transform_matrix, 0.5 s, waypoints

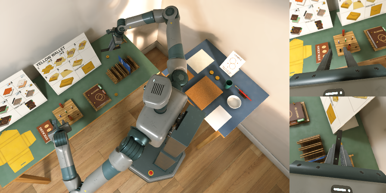R 672 -338 150, 29 30 -91, 74 -67 1, 19. L 579 336 187, 58 -27 -77, -42 -91 0, 44. Base. Camera -71 398 1628, 19 -34 -92, -84 -54 3
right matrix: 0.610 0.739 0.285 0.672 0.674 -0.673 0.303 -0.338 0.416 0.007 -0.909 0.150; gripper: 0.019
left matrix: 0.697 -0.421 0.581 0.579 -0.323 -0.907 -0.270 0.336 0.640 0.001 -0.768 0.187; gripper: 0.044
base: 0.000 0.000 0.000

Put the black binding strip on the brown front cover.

right matrix: 0.885 0.219 0.411 0.622 0.200 -0.976 0.089 -0.126 0.420 0.003 -0.907 0.136; gripper: 0.000
left matrix: 0.697 -0.421 0.580 0.579 -0.324 -0.907 -0.269 0.336 0.640 0.000 -0.769 0.186
